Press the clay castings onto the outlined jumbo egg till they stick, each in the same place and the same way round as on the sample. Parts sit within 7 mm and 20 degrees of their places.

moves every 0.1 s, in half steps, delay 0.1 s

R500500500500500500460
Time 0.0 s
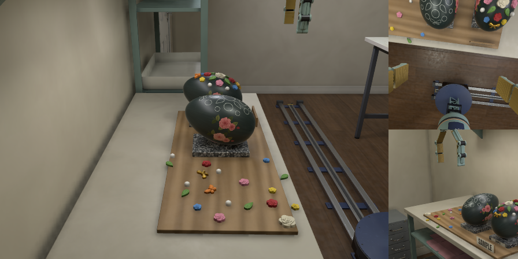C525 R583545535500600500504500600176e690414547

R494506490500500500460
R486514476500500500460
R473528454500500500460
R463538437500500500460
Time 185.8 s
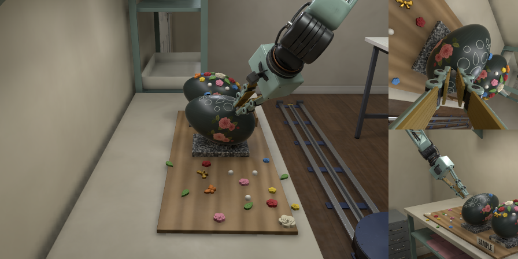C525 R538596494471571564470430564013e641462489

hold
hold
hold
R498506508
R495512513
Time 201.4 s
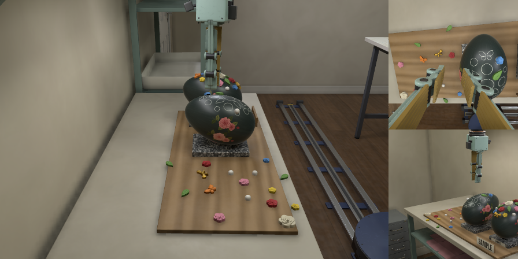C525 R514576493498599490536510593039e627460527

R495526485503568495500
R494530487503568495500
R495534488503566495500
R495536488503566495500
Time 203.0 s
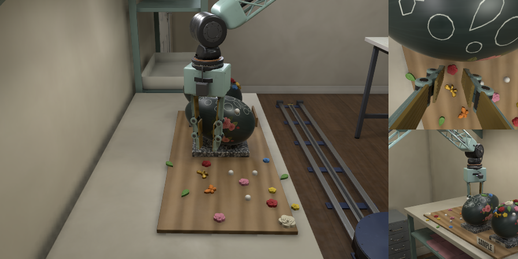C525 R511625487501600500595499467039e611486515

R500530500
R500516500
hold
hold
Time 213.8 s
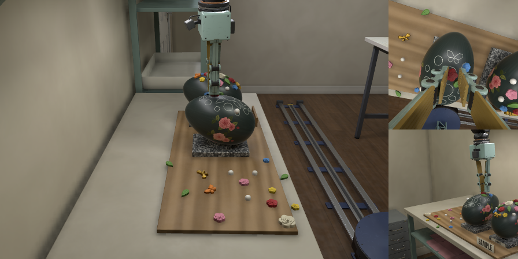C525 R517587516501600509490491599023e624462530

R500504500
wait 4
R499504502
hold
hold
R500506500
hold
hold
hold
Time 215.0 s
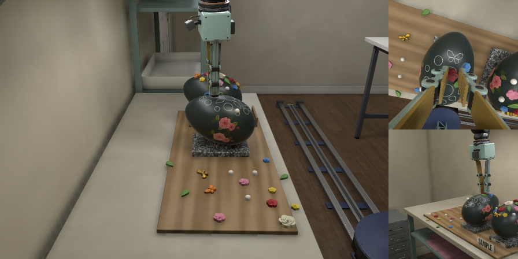C525 R517587516502600509490491599023e624462530

R499504502
R499502502
R500500500
hold
R500498500
R500496500
R498494499
R498494499
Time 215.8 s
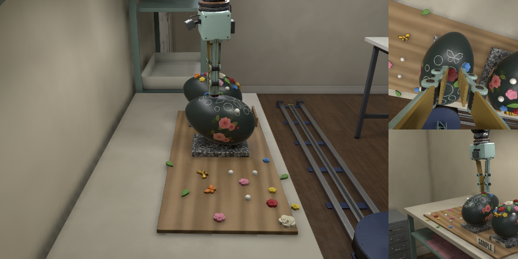C525 R517586516501600509490491599023e624462530

R500496500
hold
hold
hold
R499482497
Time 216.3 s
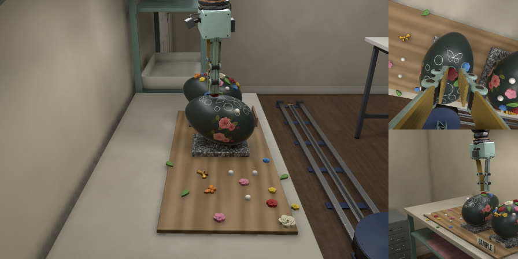C525 R517586516501600509490491599023e625462530

R501462491500500500516
R500454468500498500500
R499464439498494499500
R498490411498492499500
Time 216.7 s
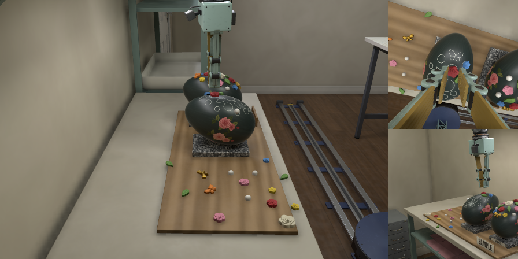C525 R516578511501600509489492599032e626461527

R500514396498490499500
R501534392498488499500
R500540393498486499500
R501542394496484500500
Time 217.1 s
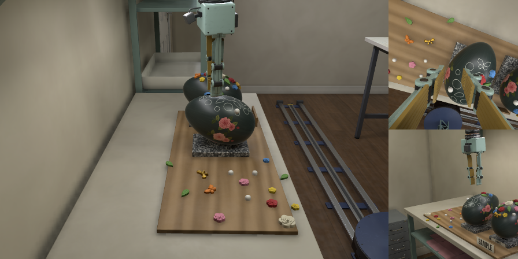C525 R516581489502600508481492598039e624468514

R500544396495484501500
R501546399495484501500
R501548399493484500500
R500552401493484500500
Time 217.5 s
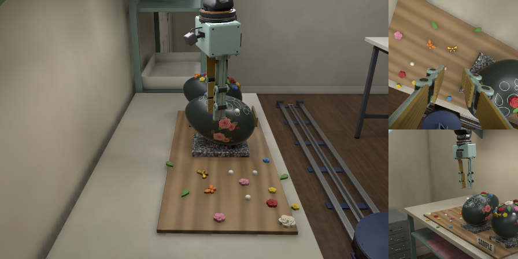C525 R516591467501600506469494595039e621477502

R499552402495484501500
R500554401495484501500
R501558403495484501500
R500562408495486501500
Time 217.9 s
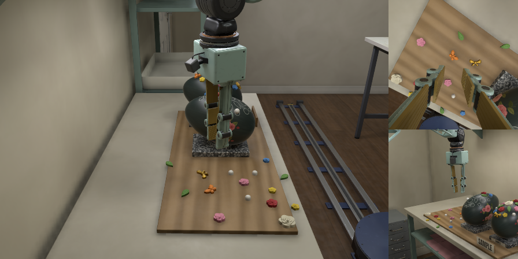C525 R516604443501600504456497590039e618490490

R501564410495488501500
R501570415495488501500
R500574424494490503500
R499570446494492503500
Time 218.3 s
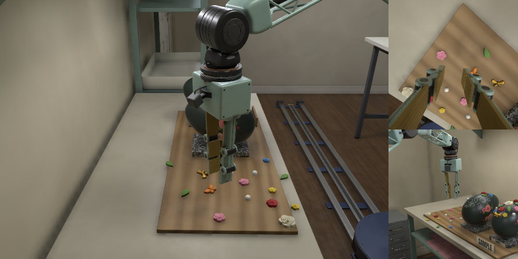C525 R517616427501600502449499586039e616505480

R498562468
R497546485496498502500
R499532495
R500514500
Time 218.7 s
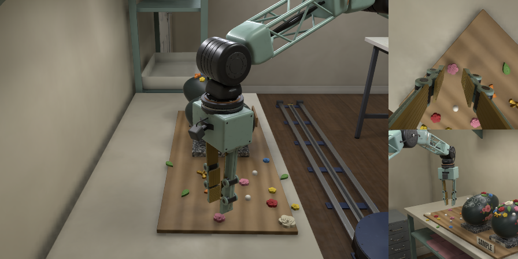C525 R516629420500600501447499585039e614512477

hold
hold
hold
R500512500
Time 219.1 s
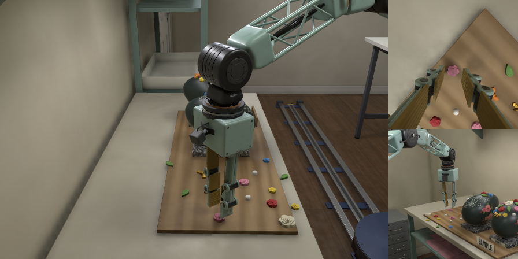C525 R516630421500600500447500585039e615511477

R500522500500498500500
R498528499
R498522499
R500514500
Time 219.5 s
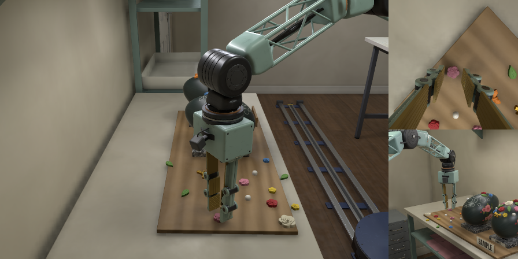C525 R516634421500600500446500584039e614514477

R500510500
R500506500
hold
hold
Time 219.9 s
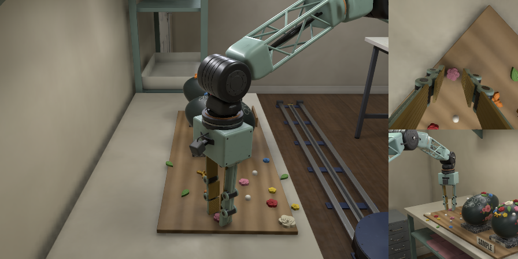C525 R516636420500600500446500584039e614514477

R500498500500500500485
hold
R500500500
hold
hold
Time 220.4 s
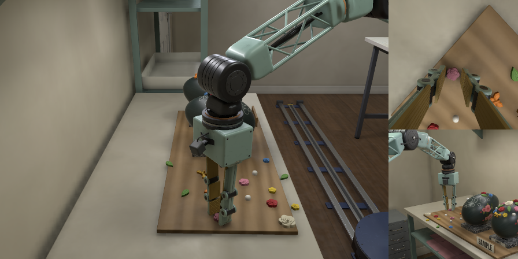C525 R516636421500600500446500584028e614514477

R500500500500500500494
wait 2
R500492500
R500474500
R503450506502502501500
R505430519504504500500
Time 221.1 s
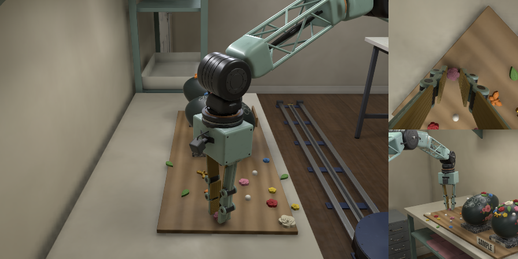C525 R516632421500600500446500584027e615511477

R508420537511510502500
R512424558515514502500
R518430573521518503500
R517436582525520505500
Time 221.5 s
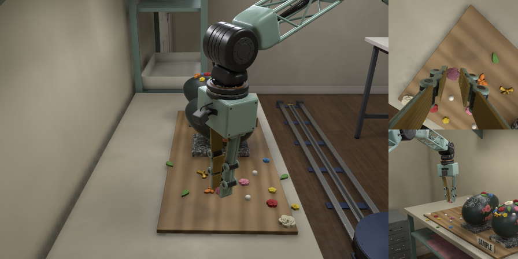C525 R518616430497600507453493588027e620496481

R519440583528522507500
R518444584530524508500
R519448583532524509500
R517452582531524511500
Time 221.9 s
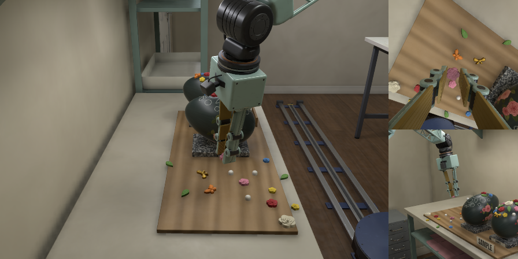C525 R523603448493597525470475592027e626484483

R516454583531524514500
R518456589531524514500
R517460591529524514500
R517462593529522514500
